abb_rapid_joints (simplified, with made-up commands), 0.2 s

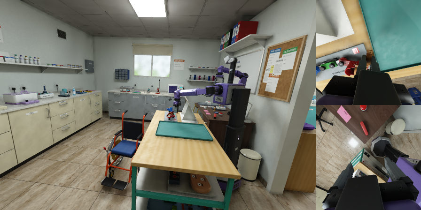R joints 156 52 64 112 90 128 -100, 359 -200 461, 0 0 -100, -94 -35 0, 94. L joints 85 128 83 104 -61 -94 -149, 198 657 135, 0 0 -100, -47 88 0, 15. Torso joints 823. Base. Camera -968 1534 523, 86 -47 -22, -47 -88 5
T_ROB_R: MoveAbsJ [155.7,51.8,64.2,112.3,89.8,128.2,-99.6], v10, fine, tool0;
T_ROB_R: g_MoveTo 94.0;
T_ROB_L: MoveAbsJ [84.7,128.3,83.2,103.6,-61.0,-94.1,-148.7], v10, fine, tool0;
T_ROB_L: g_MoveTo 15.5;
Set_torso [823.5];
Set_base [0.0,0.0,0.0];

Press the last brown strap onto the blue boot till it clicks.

T_ROB_R: MoveAbsJ [155.7,51.8,64.2,112.4,89.8,128.3,-99.6], v50, fine, tool0;
T_ROB_L: MoveAbsJ [84.7,128.3,83.2,103.6,-61.0,-94.1,-148.8], v80, fine, tool0;
T_ROB_L: g_MoveTo 0.5;
Set_base [0.0,0.0,-1.3];
